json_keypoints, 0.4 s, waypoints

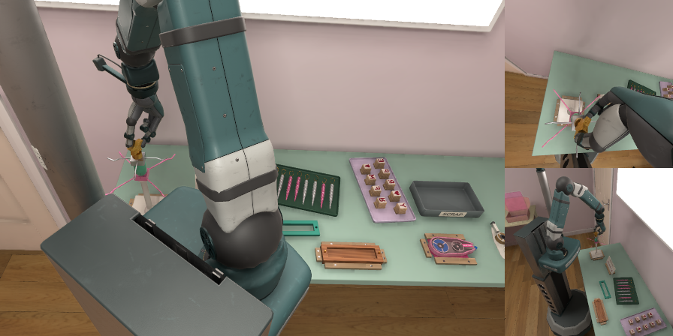R 186 400 285, -60 -1 -80, 80 2 -60, 17, tips 15 24 124, 15 69 125, 7 44 63. Base. Camera -183 -164 872, 58 37 -72, 59 -81 6
{"arm": {"points": [258.4, 401.9, 380.6, 171.3, 399.7, 295.9, 201.1, 400.5, 273.5], "thumb": [14.7, 24.3, 124.1], "index": [15.4, 68.9, 125.3], "middle": [6.6, 44.3, 62.8]}, "base": [0.0, 0.0, 0.000]}

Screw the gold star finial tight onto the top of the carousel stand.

{"arm": {"points": [246.6, 359.0, 380.5, 177.2, 400.8, 291.3, 192.4, 391.7, 278.0], "thumb": [17.1, 42.2, 119.3], "index": [17.8, 50.1, 119.8], "middle": [6.6, 44.5, 62.3]}}
